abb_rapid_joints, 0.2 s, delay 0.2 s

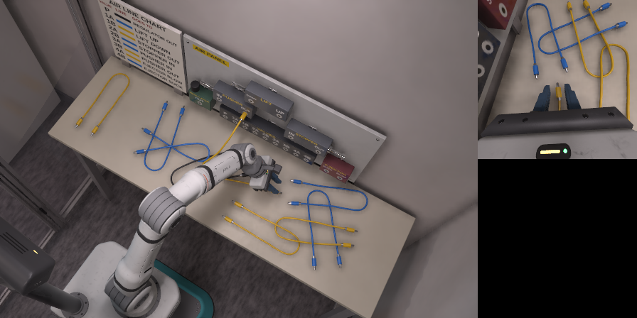R joints 10 24 102 -45 47 94, 603 -215 923, 15 -55 -82, -96 -27 0, 28. Torso joints 371. Base. Camera 12 -357 2536, 35 17 -92, 53 -85 4
MoveAbsJ [10.3,23.7,102.5,-45.2,46.8,94.0], vmax, fine, tool0;
g_MoveTo 28.1;
Set_torso [370.9];
Set_base [0.0,0.0,0.0];

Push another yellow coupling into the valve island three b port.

MoveAbsJ [10.3,24.2,103.0,-45.8,46.0,95.0], vmax, fine, tool0;
Set_base [0.2,0.0,0.0];
